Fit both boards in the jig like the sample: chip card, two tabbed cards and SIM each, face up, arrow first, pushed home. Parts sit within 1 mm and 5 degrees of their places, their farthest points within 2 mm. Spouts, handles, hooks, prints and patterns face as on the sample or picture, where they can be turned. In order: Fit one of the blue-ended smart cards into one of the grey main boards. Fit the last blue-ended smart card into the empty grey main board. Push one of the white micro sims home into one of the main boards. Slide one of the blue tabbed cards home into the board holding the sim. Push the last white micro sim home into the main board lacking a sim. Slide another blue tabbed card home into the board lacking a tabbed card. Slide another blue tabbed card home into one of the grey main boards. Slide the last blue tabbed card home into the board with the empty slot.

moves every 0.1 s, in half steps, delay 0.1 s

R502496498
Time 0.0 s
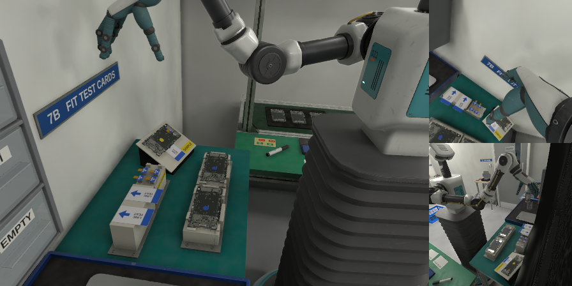C531 R461538402500600499400500505096t515488623i521606624m504606625r487607622l472604602e535546429

B500502500
B499507499
B497515498
R504498490 B496522497
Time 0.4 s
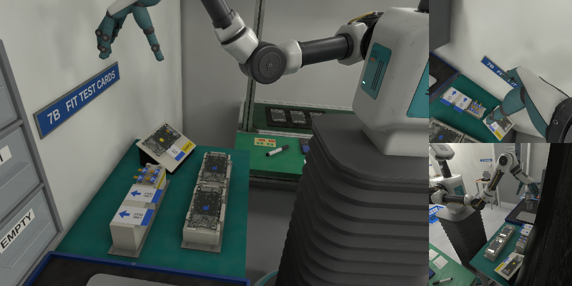C531 R461538402501600499400501505096t515488623i521606624m504606625r487607622l472604602e535546428

B495530496
B494536495
B493542495
B492547494
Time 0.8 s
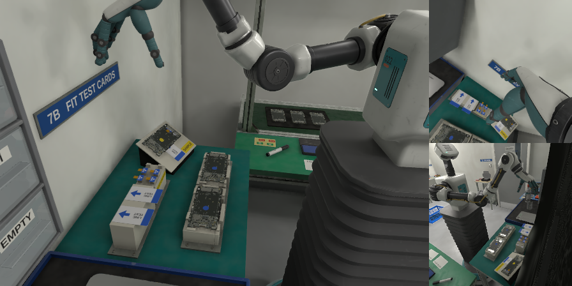C531 R463538388500600499400501506096t515488623i521606624m504606625r487607622l472604602e537546416

B492551493
B491554493
B491556493
B491558492
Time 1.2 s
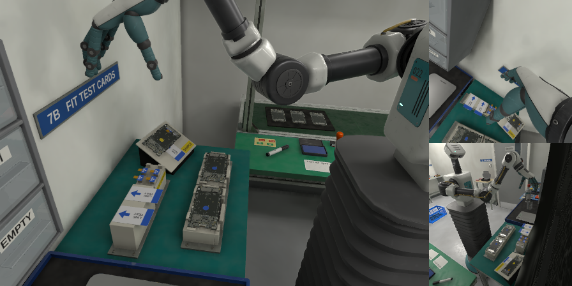C531 R465538370500600499400501508096t515488623i521606624m504606625r487607622l472604602e540546397

B491558492
B490558492
B490557493
B491554493
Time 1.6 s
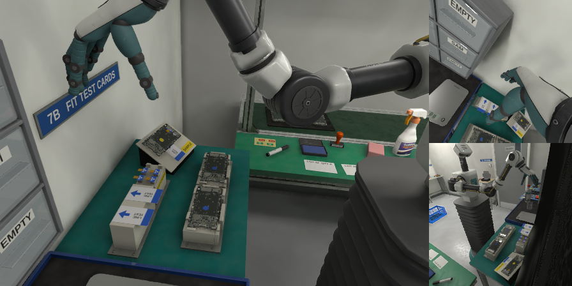C531 R467538348500600499401501511096t515488623i521606624m504606625r487607622l472604602e542546374

B492551493
B493546494
B493542495
B494537495
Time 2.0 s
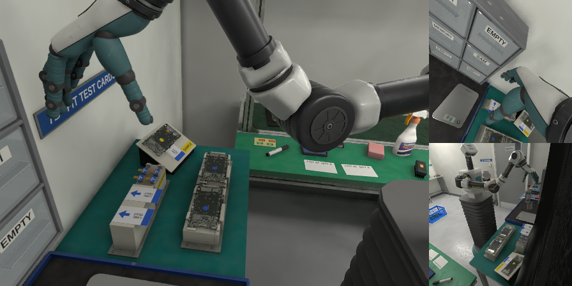C531 R469538329501600500401501512096t515488623i521606624m504606625r487607622l472604602e544546353

B495531496
B496523497
B497516498
B498508499
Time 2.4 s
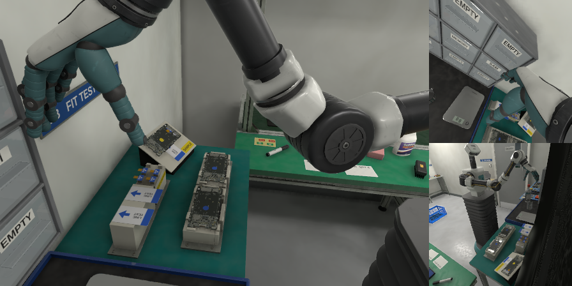C531 R469538318500600500401500513096t515488623i521606624m504606625r487607622l472604602e545546340

hold
hold
hold
hold
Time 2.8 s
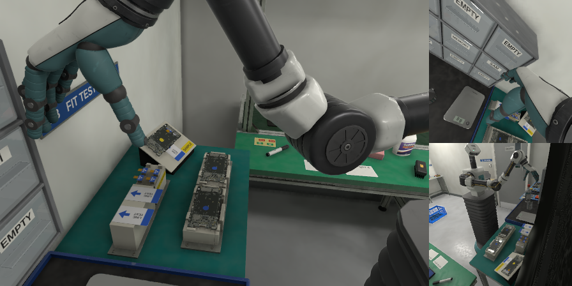C531 R470538318500600499401501514096t515488623i521606624m504606625r487607622l472604602e546546339

hold
hold
hold
hold
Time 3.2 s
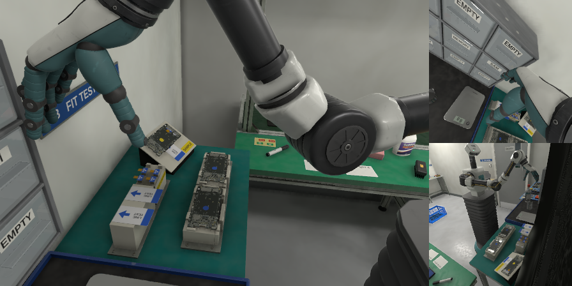C531 R470538318500600499401501514096t515488623i521606624m504606625r487607622l472604602e546546338

hold
hold
Ri501500500r500492501l500499501
Ri502500500m501500500r500462496l502480507
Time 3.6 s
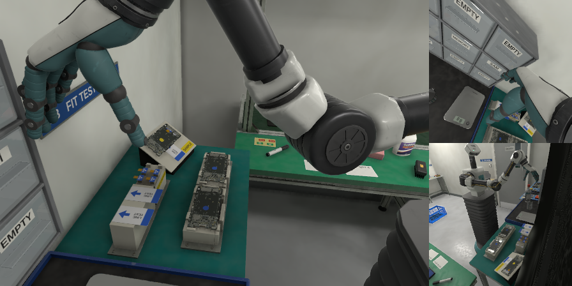C531 R470538318500600499401501514096t515488623i521606624m504606625r487606622l472604602e546546338

Rm502500500r502437471l505448498
Ri502500500m502500500r502447450l507438471
Rr502474452l505459452
Rr501496473l502486462
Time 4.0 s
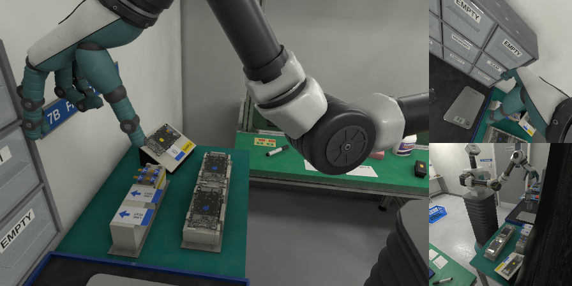C531 R470538318500600499401501514096t515488623i524605624m506606625r489541583l478543589e546546338

Rl500500483
hold
Rr500500498l500501498
R502498498500502500500r500500499
R500502502500504500500
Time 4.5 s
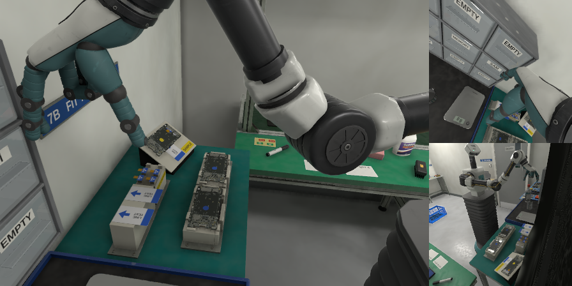C531 R470538318500600499401501514096t515488623i524605624m506606625r490540567l478539561e546546338

R498508508502508500500l501500499
R496512514502510500500
R493516518502514500500
R491520524502518500500
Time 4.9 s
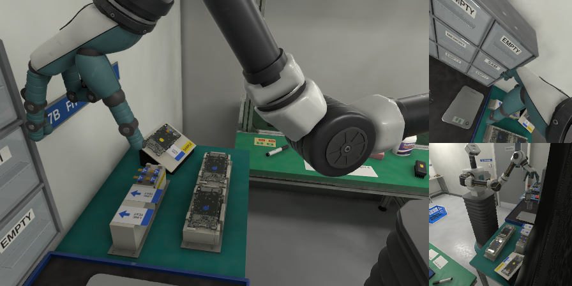C531 R469540320501600500402501518096t515488623i524605624m506606625r490540566l479539560e546547339

R491524526504520500500
R491526532504522500500
R493530536504524500500
R493534542506528502500
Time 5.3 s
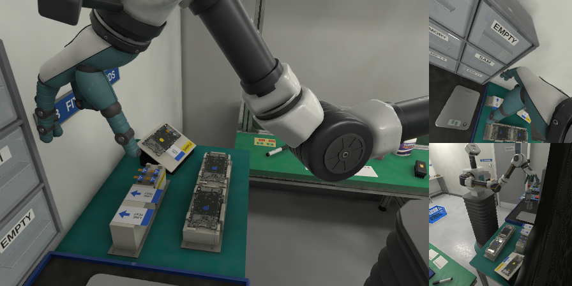C531 R466545326501600502405500532096t515488623i524605624m506606625r490540566l479539560e546550339

R492538548508532502500
R492540552510534502500
R494542558512534502500
R498546562512536504500
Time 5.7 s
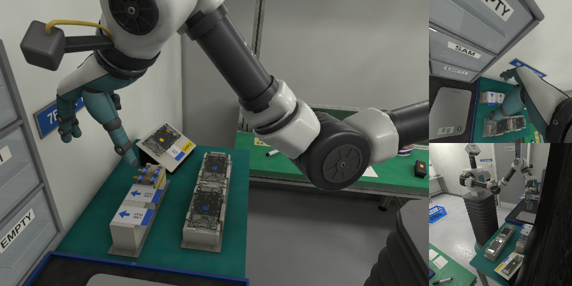C531 R464554337501600506415497553096t515488623i524605624m506606625r490540566l479539560e547555340

R502546568514540504500
R506546570516540507500
R512546574520540507500
R517544577522542509500
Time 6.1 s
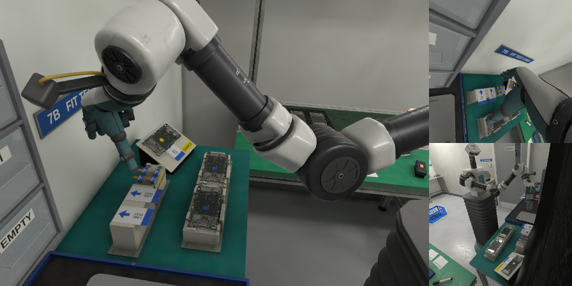C531 R464564351500599516433489573096t515488623i524605624m506606625r490540566l479539560e549561341

R521542581524542511500
R525540583528542511500
R531536583530540511500
R535530581534538511500
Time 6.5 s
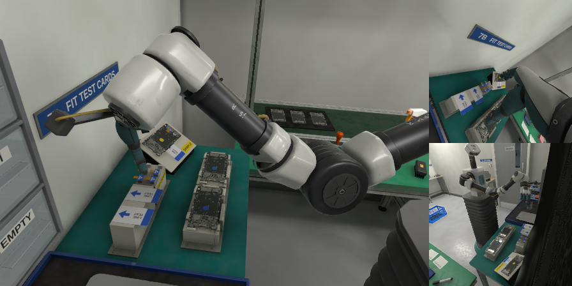C531 R468574370501595532459471587096t515488623i524605624m506606625r490540566l479539560e552569342

R539520581538536513500
R541510579544532513500
R540496573548526514500
R536484569552520514500
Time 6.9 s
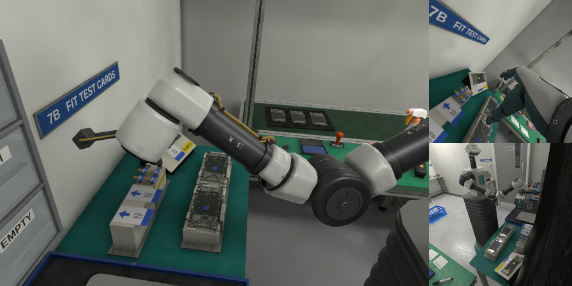C531 R476579388503583555485446583096t515488623i524605624m506606625r490540566l479539560e557577344

R530470563556512512500
R524458553560506508500
R519448541562502504500
R511442526562496500500
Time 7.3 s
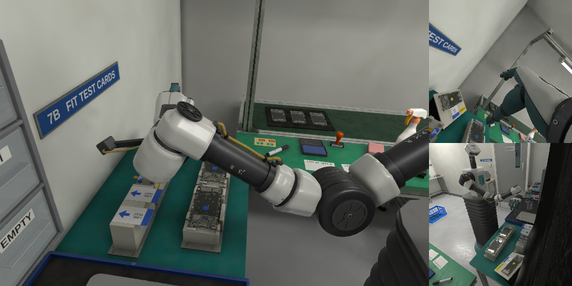C531 R482573403504556583499417556096t515488623i524605624m506606625r490540566l479539560e561584345

R506442514562492496500
R500444502564488492500
R494446488562486490500
R489448474561484486500
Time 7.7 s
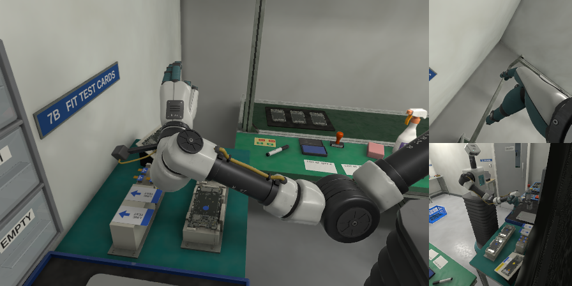C531 R483560408500515599495401514096t515488623i524605624m506606625r490540566l479539560e566589346

R483448463559484484500
R480446451555484486500
R474442441552484488500
R472438431550486490500
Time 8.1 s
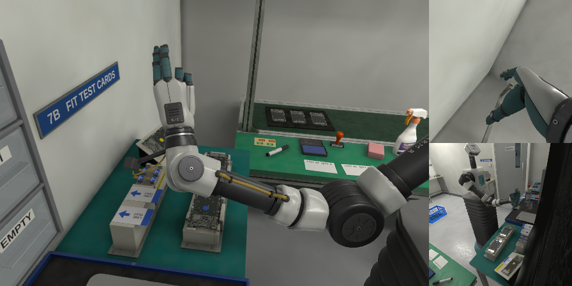C531 R478547401487474596485405472096t515488623i524605624m506606625r490540566l479539560e569592347

R469434423548486490500
R469434417546486492500
R471438415546486492500
R477442417548488492500
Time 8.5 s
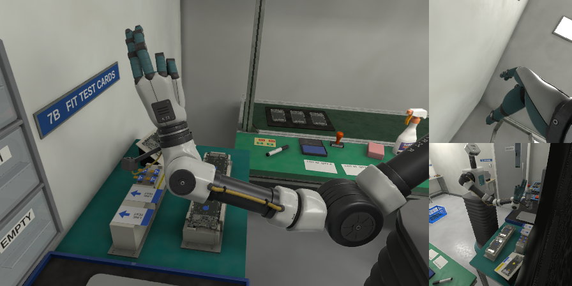C531 R471534385475445579483422440096t515488623i524605624m506606625r490540566l479539560e567590346

R484454427548492492500
R494466440550498492500
R503480456552502494500
R513492470556506498500
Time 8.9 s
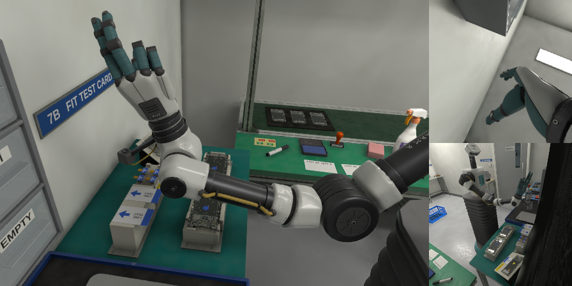C531 R466524369467423555482448416096t515488623i524605624m506606625r490540566l479539560e565589347

R519506479560508498500
R521520483564508496500
R523532485564508496500
R520542487562508494500
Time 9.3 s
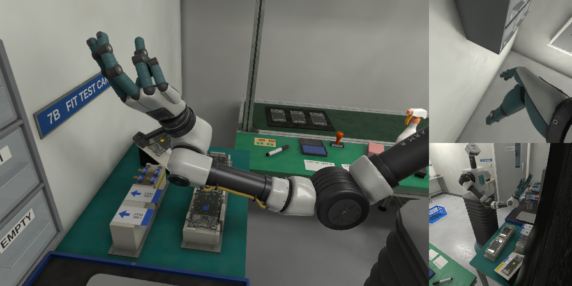C531 R469525363466408521476487404096t515488623i524605624m506606625r490540566l479539560e567592358

R516552487562506492500
R512562490560506488500
R510570494559506486500
R510576500557506482500
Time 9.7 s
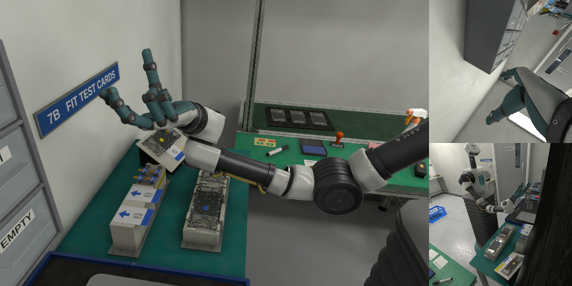C531 R472537359460410481472531409096t515488623i524605624m506606625r490540566l479539560e572595371

R510578506555504482500
R510582514553506480500
R509582520549506480500
R509580526547506480500
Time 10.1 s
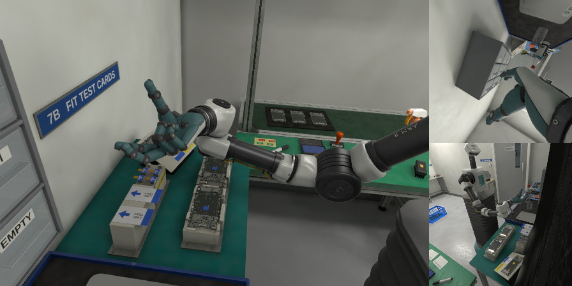C531 R473553359449427454474564427096t515488623i524605624m506606625r490540566l479539560e578596382

R511580532543506479500
R513576536541508479500
R515572541539508479500
R515566543537508481500
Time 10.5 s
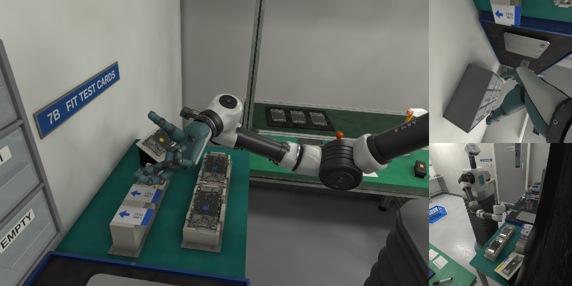C531 R474574366436458436484589457096t515488623i524605624m506606625r490540566l479539560e584595391

R515560543533508481500
R517556545531508483500
R519550545529508483500
R519544543527508485500
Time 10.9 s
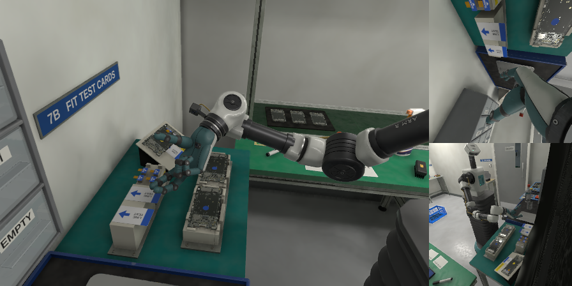C531 R477589376428483433495598480096t515488623i524605624m506606625r490540566l479539560e588594398

R517536541524508487500
R515530537520506489500
R513526532518504489500
R513522528514504490500
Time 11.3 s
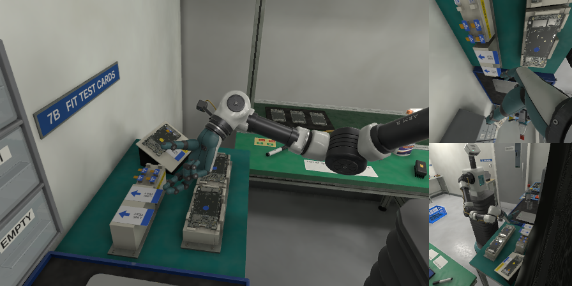C531 R480599385423502436504600498096t515488623i524605624m506606625r490540566l479539560e591593402

R511516522512504492500
R509512516510504494500
R506506510506504496500
R504502506504502498500
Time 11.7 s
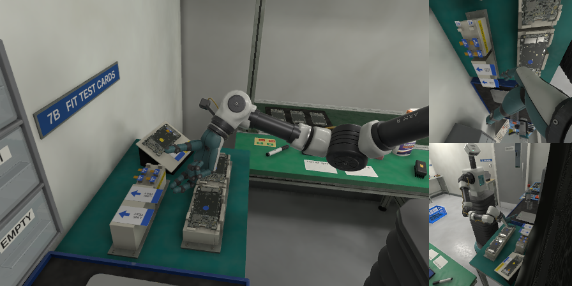C531 R482604391422512439510599507096t515488623i524605624m506606625r490540566l479539560e593592405

hold
hold
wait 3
R504494496
R504492494
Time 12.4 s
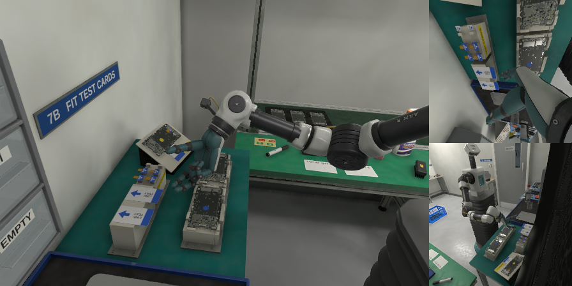C531 R482605392422514439511599509096t515488623i524605624m506606625r490540566l479539560e593592405

hold
hold
Rt500501500i500499500m500499500
R500500498t500512501i500485501m500488500
R500504498
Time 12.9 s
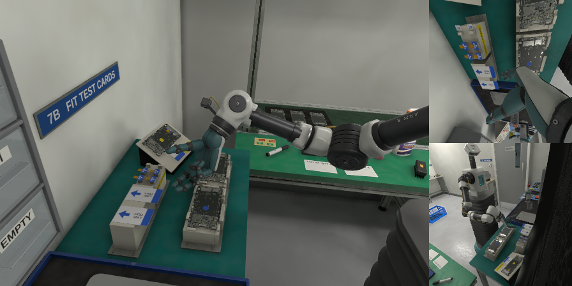C531 R483604392422514439511599509096t515489623i524604625m506606625r490540566l479539560e593592405

R500510498t500514501i500487500m500488500
R500514498t500511500i500489500m500488500
R498516498t500512500i500488500m500488500
R498514498t500513500i500488500m500488500
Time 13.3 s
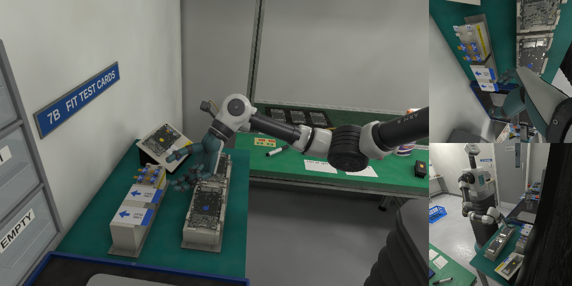C531 R482607392422514439511599509066t515506624i524585625m506588625r490540566l479539560e593592404

R498514498t500512500i500488500m500488500
R498514498t500510500i500488500m500488500
R498514498t500509500i500489500m500488500
R498514498t500509500i500494500m500489500
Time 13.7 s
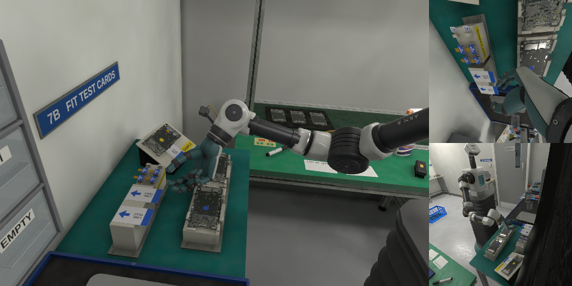C531 R481611392422514439511599509037t515520624i524569626m506573625r490540566l479539560e593593403

R500516498t500508500i500496500m500495500
R500516498t500504500m500497500
R498514498t500500499
R498514498t500505499i499497499m500496499r500500499l500500499
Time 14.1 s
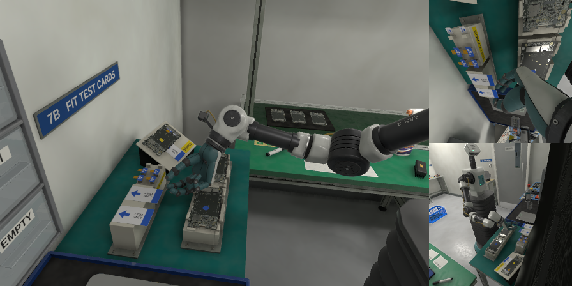C531 R481615392422514439511599509022t515528625i524564626m506565626r490540566l479539560e593594402

R498512498t500502500i500501500m500499500r500499500l500501500
R500510498i500501500r500500501l500500501
R500510498r500500501l500500501
R502512498
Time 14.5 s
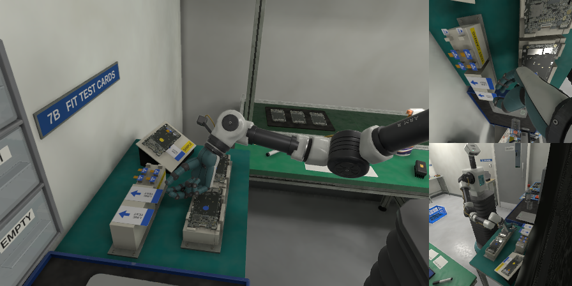C531 R480618392422514439511599509020t515530624i524564625m506564625r490540566l479539560e592594401

R502514498
R502514498
R502510496
R502506496
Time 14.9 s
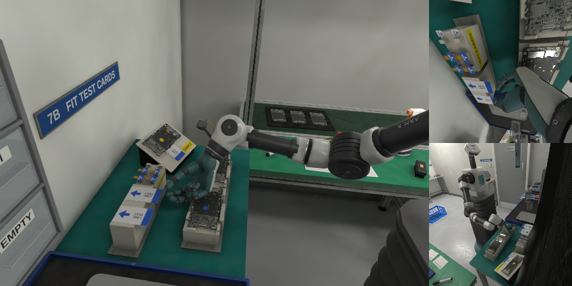C531 R480622392422514439511599509020t515529624i524564625m506564625r490540567l479539560e592595400

R502502498
hold
hold
R494500498
R488502496
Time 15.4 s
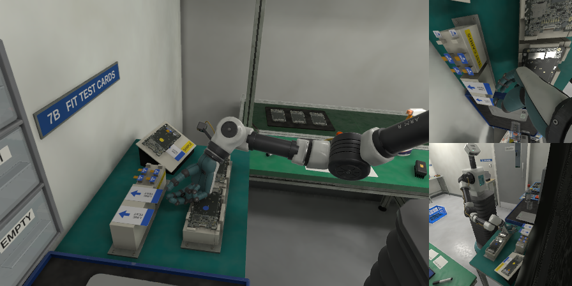C531 R480623392422514439511599509020t515529624i524564625m506564625r490540567l479539560e592595400

R478506495
R472506497
R468504499
R470500501500500500500
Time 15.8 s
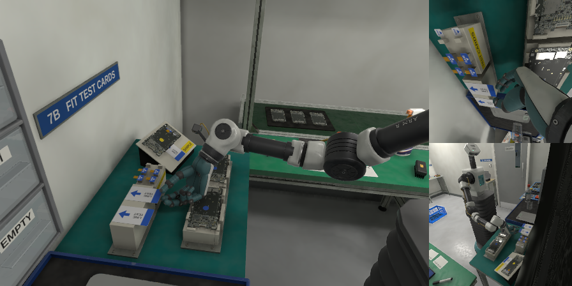C531 R476625392422514439511599508020t515529624i524564625m506564625r490540567l479539560e588594398

R478498501
R488498502
R496496500
hold
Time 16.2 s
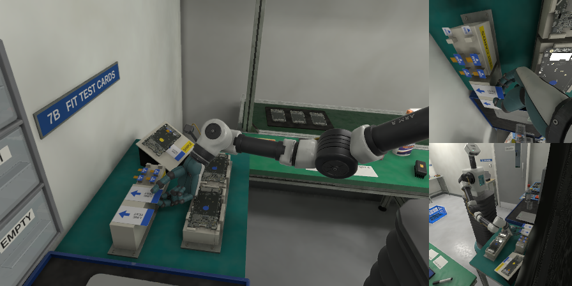C531 R471625393422514439511599508020t515529624i524564625m506564625r490540567l479539560e582591396

hold
hold
Rt500505500i500495500m500495500
hold
Rt500505500i500495500m500494500
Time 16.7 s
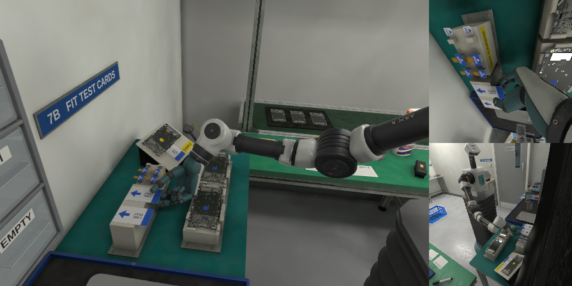C531 R470625393422514439511599508018t515530624i524563625m506563626r490540567l479539560e582591396

Rt500505500i500495500m500494500
Rt500504500i500495500m500494500
Rt500505500i500495500m500494500
Rt500505500i500494500m500495500
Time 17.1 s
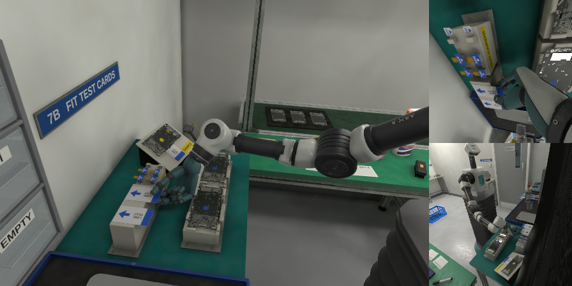C531 R470625393422514439511599508004t515537624i524557626m506555626r490540567l479539560e582591396

Rt500505500
Rt500503499i499498499m500498499r500500499l500500499
Rt501510496i498496498m500495497r500500497l500500498
Rt501512495m500494496l501500497
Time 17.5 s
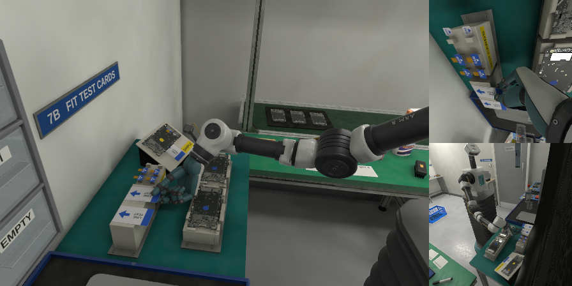C531 R470625393422514439511599508000t515539625i524552626m506552626r490540567l478539560e582591396

Ri499496498r500500497
Rt501512496i499494498m499493497r500500497l501501497
Rr500500497
Rr500500497l500500498
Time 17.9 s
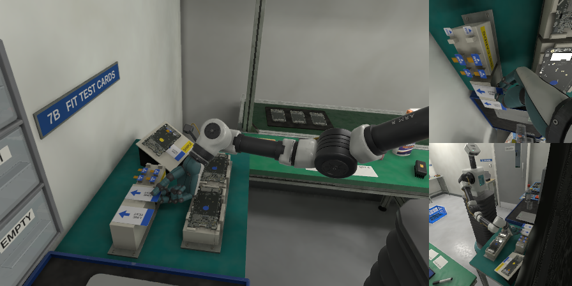C531 R470625393422514439511599508000t515541624i523552625m507551625r490540563l479539557e582591396

R510488496r500500497l500500498
R522472495
R548466496r500501497l500501498
R582472495
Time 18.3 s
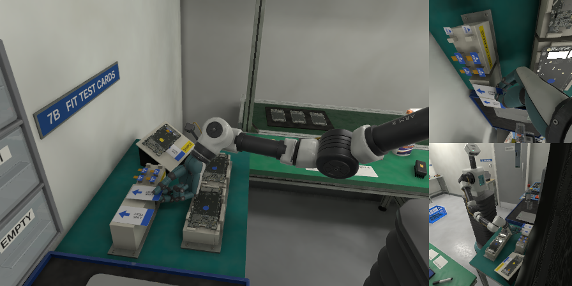C531 R472623392422514439511599508000t515540624i523552626m506551626r490540559l479540554e584592397

R606486492t501513495m499493496l500501498
R616494490t501515494i499494497r500501499
R616500490t501517494i498493497m499492496
R612502490t501517493i498492497m500491495r499501499l500501499
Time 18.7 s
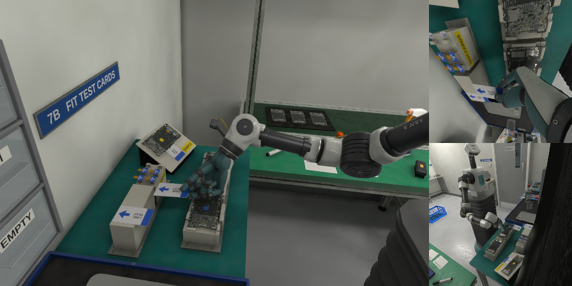C531 R492620391421514440511599509000t515540624i524552625m506551626r490541557l478541552e605597405

R612504490r499501499
R612504492
R610512492
R604524489
